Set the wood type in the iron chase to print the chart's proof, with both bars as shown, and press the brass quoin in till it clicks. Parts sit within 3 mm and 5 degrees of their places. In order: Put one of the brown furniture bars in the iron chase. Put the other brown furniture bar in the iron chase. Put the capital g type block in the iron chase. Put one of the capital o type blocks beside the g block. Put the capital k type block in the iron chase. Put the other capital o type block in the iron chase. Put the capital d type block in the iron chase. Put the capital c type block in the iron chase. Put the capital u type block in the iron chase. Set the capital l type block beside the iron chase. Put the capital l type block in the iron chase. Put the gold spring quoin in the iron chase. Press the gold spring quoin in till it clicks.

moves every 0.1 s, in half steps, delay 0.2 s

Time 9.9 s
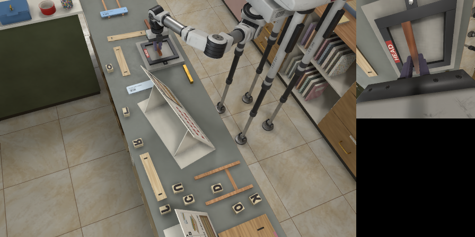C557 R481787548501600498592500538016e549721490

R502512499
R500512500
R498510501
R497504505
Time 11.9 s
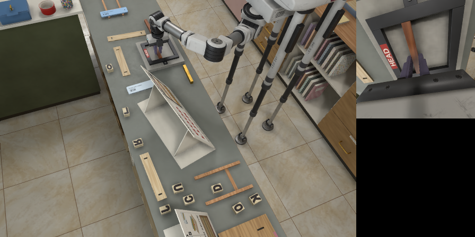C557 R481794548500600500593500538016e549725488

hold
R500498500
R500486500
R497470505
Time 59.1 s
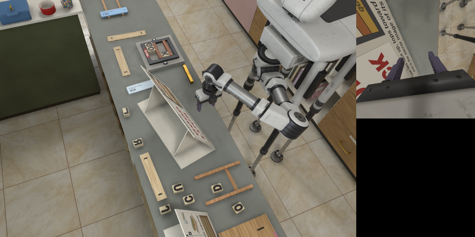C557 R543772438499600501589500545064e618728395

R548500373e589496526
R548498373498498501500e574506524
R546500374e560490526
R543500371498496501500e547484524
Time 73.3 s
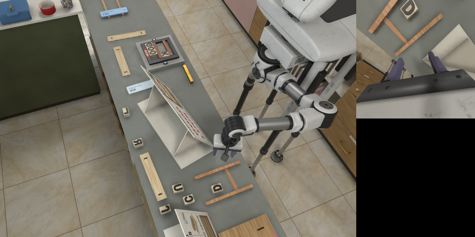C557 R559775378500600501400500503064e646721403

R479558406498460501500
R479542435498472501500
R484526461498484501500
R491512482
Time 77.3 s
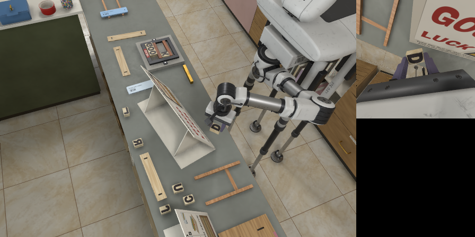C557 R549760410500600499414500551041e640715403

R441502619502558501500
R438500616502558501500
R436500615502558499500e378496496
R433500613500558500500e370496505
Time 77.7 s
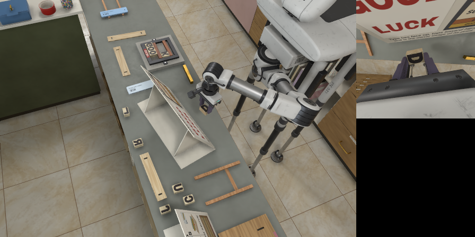C557 R538760435500600500442500581041e624713400

R431500612500558500500
R428498611502556501500
R428500609502556501500
R428500609501558502500
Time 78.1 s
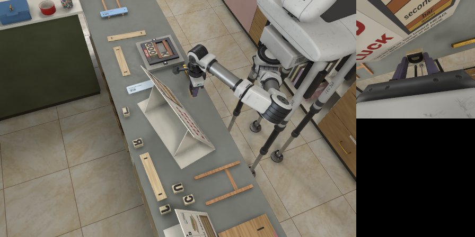C557 R524760458501600499479501598041e598712401

R426500609501558502500
R426498609501558502500
R426500609501556502500
R428510609501556502500
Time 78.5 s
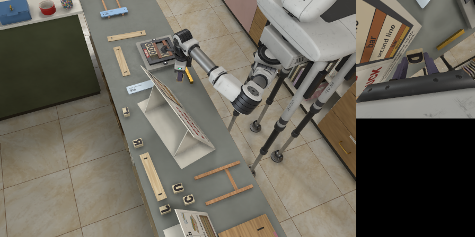C557 R509760480500600500519500598041e571711411

R428524611502558501500
R428542611502558501500e403542589
R431558612501558502500e409550593
R435566613501556502500
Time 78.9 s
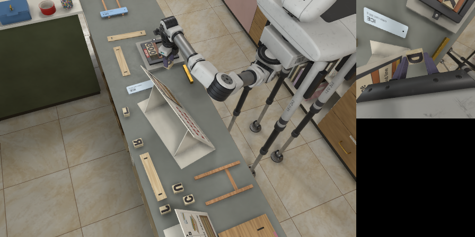C557 R495764503500600500556500583041e549714427

R440568609501554502500
R448564599501548502500
R458558583501540502500
R470544561501530502500
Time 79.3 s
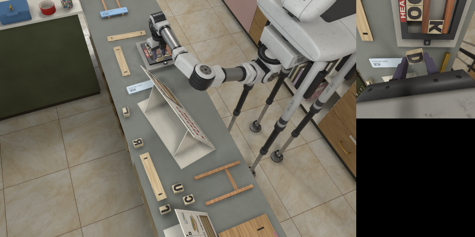C557 R483777525501600500583500555041e532724447

R482528537502518501500
R490514515502508501500
hold
R500500500500500500500
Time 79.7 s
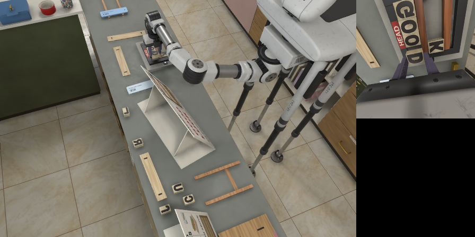C557 R477785537500600500592500538041e526730460

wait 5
R499502498
R499506498
R499510498
R499512498
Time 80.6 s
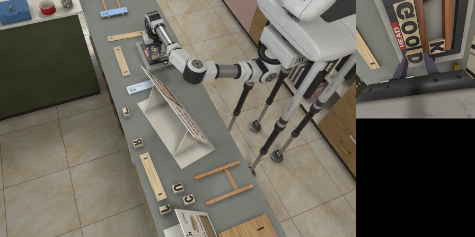C557 R477785537500600500592500538041e526730460

R500512500
R499510502
R496506507
R496506507
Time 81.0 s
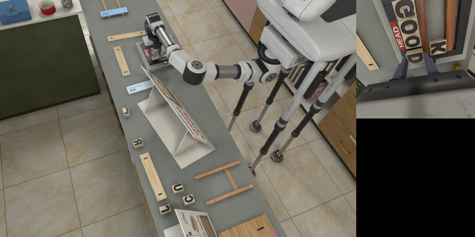C557 R477787537500600500592500538041e526731460

R499508504
R500510500
R500510500
R499512498
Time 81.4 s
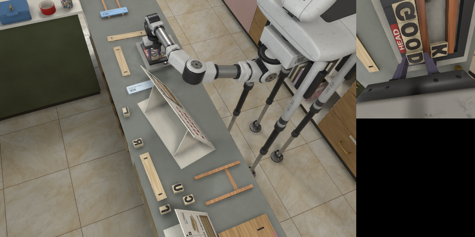C557 R477789538500600500592500538041e526732461

R499512498
R499512498
R500510500
hold
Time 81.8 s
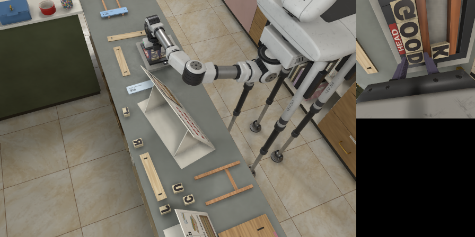C557 R477791538500600500592500538041e525733461

hold
R499500498500500500510
R499500498500500500506
hold
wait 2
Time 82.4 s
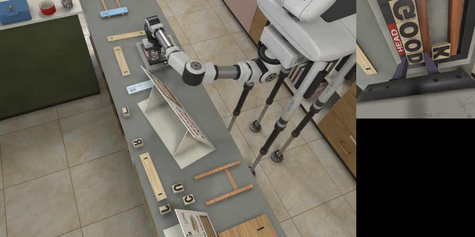C557 R477792538500600500592500538041e525734461

R503486495500498500500
R504466486500494500500
R509438458501484502500
R515418425501470502517
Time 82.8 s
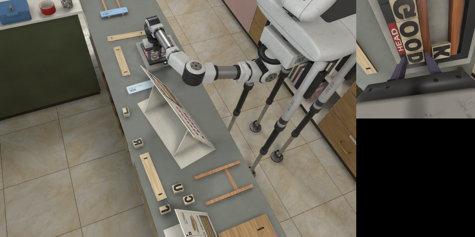C557 R477792537500600500592500538047e526733460

R528406396502458501500
R540404380504450501500
R549406375502448501500
R554410378502446501500
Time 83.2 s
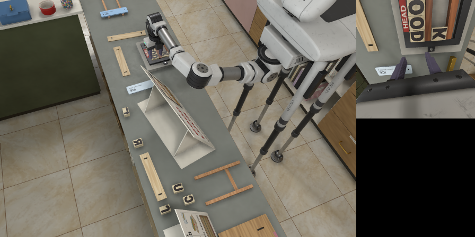C557 R480776524499600501583501555056e532725448

R561428380502446501500
R565452381502446501500
R568476382501446502500e605486411
R571492386501446502500
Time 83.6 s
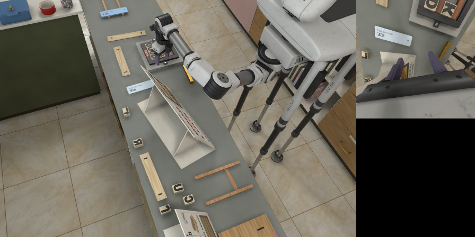C557 R490758499495600503558500582064e549714427

R573500387501448502500
R576502388501448504500
R578502390501446504500
R580502389501446502500
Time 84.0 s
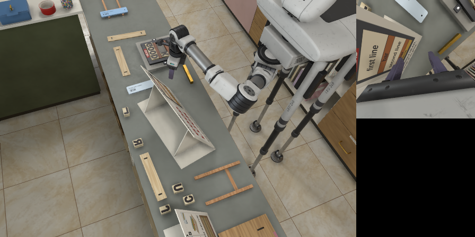C557 R504755476492600502524500597064e571712410

R578500390499446502500
R578500390499446502500
R578500388499448502500
R577500386499448502500e627520494
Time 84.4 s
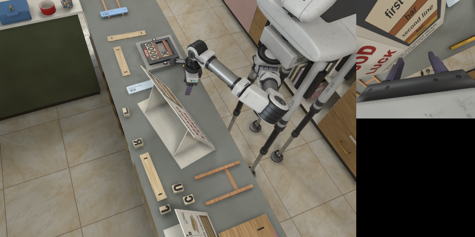C557 R518755456489599499492500600064e598712401

R573500385497448503500
R571500386497446503500
R566500383497446503500
R562500378497448503500
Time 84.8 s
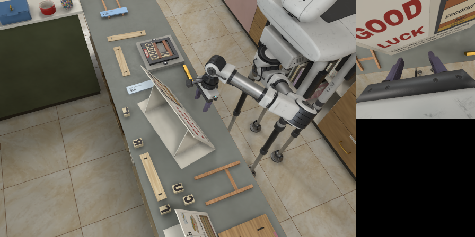C557 R536755430487599493452500588064e624716399

R553500374497448503500
R541500371497448503500
R526508367494446502500
R512522363494446502500
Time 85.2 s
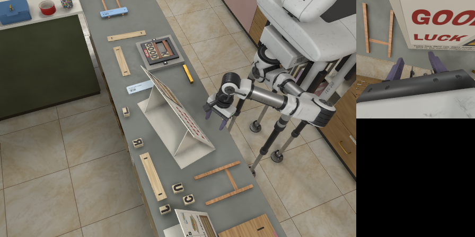C557 R549755406489599487423499564064e643718403

R490544365494448502500
R468562368494448502500e446522472
R445572376494448502500
R428576383494448502500
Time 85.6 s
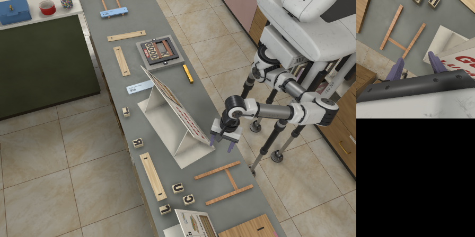C557 R552760379494598481405500531064e644718404

R417576395494448502500
R408578406494450500500
R411572424494456500500
R421562444496464501500
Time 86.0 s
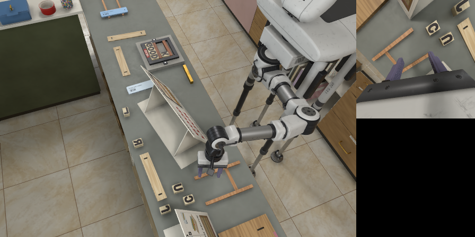C557 R540775355501597478400500495064e626724397

R443544462496474501500
R465528479496486501500
R481512491496494501500
R491504498
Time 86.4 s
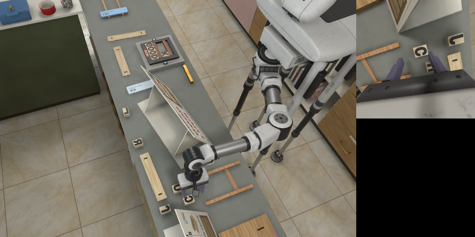C557 R526787343508597477405501468064e604731394

hold
hold
hold
hold
